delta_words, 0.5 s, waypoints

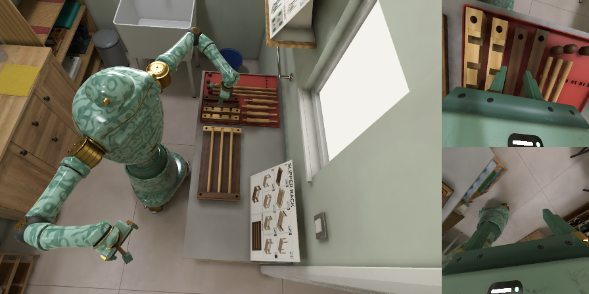R -320 987 78, 0 100 0, -51 0 -86, 110. L 38 1226 896, -24 97 2, 6 0 100, 37. Base. Camera 1297, 3 90 43, 100 -3 0

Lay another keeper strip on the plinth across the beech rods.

L down 50 near 1 ccw 1 B500500500
